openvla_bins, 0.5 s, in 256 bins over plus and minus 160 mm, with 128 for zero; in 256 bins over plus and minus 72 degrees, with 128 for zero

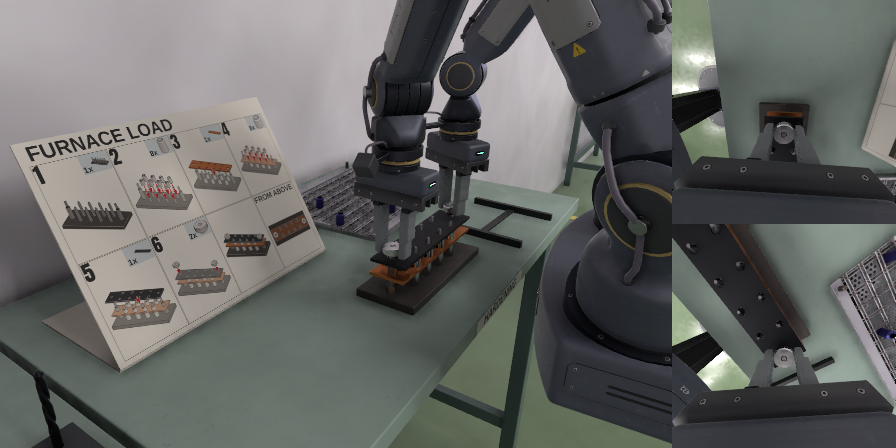R 203 -34 915, 0 92 39, -45 -35 82, 29. L 84 32 762, 0 92 39, -79 -24 57, 29. Base. Camera 418, -1 -92 -39

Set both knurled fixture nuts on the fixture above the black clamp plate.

128 128 128 128 140 133 102 128 128 128 128 224 168 0 128 128 128
